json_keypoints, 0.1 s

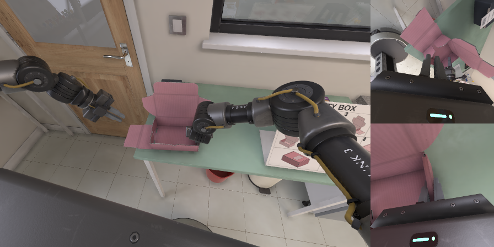R 556 69 891, 55 11 -83, 20 -98 0, 9. L 457 382 1023, 25 -48 -84, 68 -53 51, 10. Base. Camera 118 18 1533, 59 15 -80, 25 -97 0
{"right": {"points": [489.9, 55.5, 990.6, 553.2, 83.3, 891.4, 559.1, 54.7, 891.5]}, "left": {"points": [426.4, 440.2, 1123.7, 466.8, 374.1, 1030.9, 446.3, 389.9, 1015.6]}, "base": [0.0, 0.0, 0.000]}

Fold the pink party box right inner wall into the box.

{"right": {"points": [493.9, 56.0, 978.0, 556.8, 82.0, 878.3, 562.1, 56.1, 878.4]}, "left": {"points": [429.1, 440.8, 1122.5, 469.2, 374.7, 1029.5, 448.8, 390.5, 1014.3]}, "base": [0.1, 0.0, 0.000]}
